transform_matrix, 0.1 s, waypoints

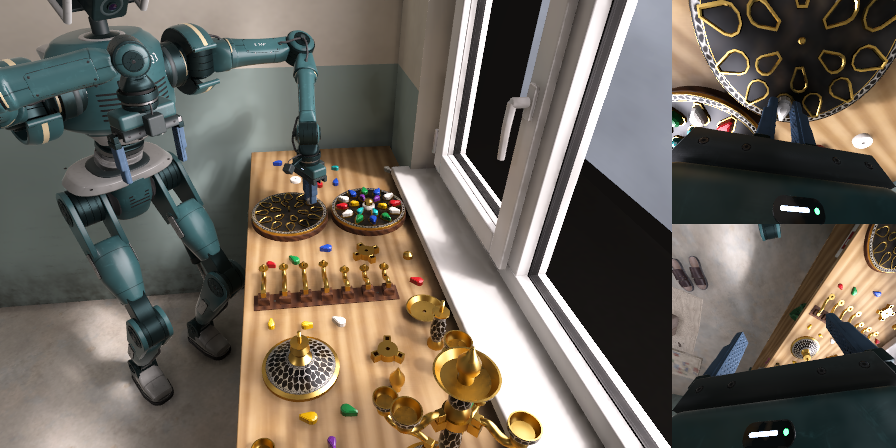R 396 -128 1061, 0 0 -100, 0 100 0, 110. L 343 357 737, 1 0 -100, -98 21 -1, 19. Base. Camera 1205 -528 1505, -53 62 -57, 76 65 0
right matrix: -1.000 0.000 0.001 0.396 0.000 1.000 0.001 -0.128 -0.001 0.001 -1.000 1.061; gripper: 0.110
left matrix: -0.209 -0.978 0.009 0.343 -0.978 0.209 0.001 0.357 -0.003 -0.009 -1.000 0.737; gripper: 0.019
base: 0.000 0.000 0.000

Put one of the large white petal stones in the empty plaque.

right matrix: -1.000 0.000 0.000 0.397 0.000 1.000 0.001 -0.128 0.000 0.001 -1.000 1.060
left matrix: -0.217 -0.976 0.001 0.342 -0.976 0.217 -0.002 0.358 0.002 -0.001 -1.000 0.734; gripper: 0.011
base: 0.000 -0.001 0.001
